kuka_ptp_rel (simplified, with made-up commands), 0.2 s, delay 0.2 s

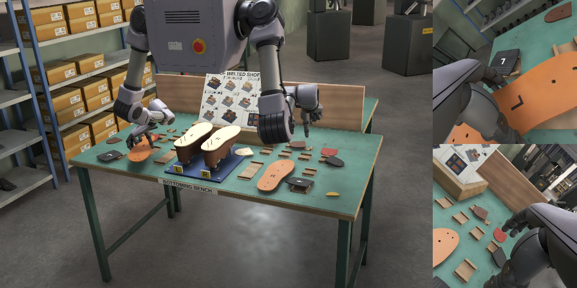R joints -38 15 135 10 -50 0, 306 -290 220, 16 0 -99, 97 18 16, 83, tips 15 -2 125, 25 96 126, 5 96 125, -11 40 66, -27 38 59. L joints -14 19 83 -14 -87 120, 245 511 52, -1 0 -100, 43 -90 -1, 86, tips 15 5 125, 25 -94 126, 5 -98 125, -12 -42 56, -28 -39 52. Torso joints 662. Base. Camera -1195 -690 837, 80 44 -40, 45 -89 -7

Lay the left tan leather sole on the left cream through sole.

R: PTP_REL {A1 -0.04, A2 0.06, A3 0.00, A4 -0.01, A5 0.03, A6 0.05}
R: GRIP(83.2)
L: PTP_REL {A1 -1.59, A2 -0.25, A3 2.73, A4 -1.40, A5 0.79, A6 -2.90}
L: GRIP(70.7)
